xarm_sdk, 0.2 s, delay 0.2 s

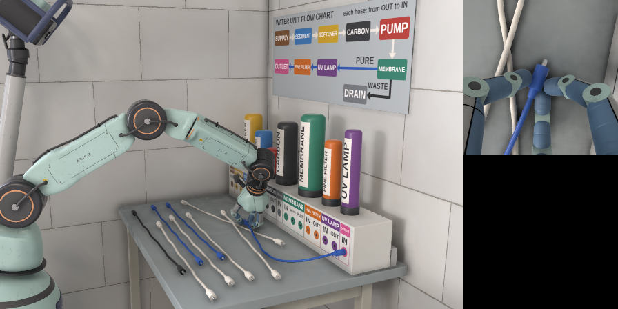R 615 30 16, 8 53 -84, 97 -24 -6, 13, tips 0 -19 146, 6 9 143, -10 8 143. Base. Camera 4 -1270 523, 39 90 -20, 92 -39 0
arm.set_servo_cartesian([615.1, 29.9, 15.9, -175.7, -32.1, 73.8])
arm.set_gripper_position(77)
arm.move_thumb(0.0, -19.2, 145.8)
arm.move_index(5.6, 9.2, 143.4)
arm.move_middle(-10.2, 8.5, 142.7)
base.move(0.0, 0.0, 0.0)

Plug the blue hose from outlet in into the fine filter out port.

arm.set_servo_cartesian([615.6, 31.6, 8.7, -175.8, -32.1, 76.2])
arm.set_gripper_position(89)
arm.move_thumb(0.0, -19.8, 146.9)
arm.move_index(8.4, 4.7, 147.0)
arm.move_middle(-15.8, 9.3, 146.7)
base.move(-0.1, 0.0, 0.0)
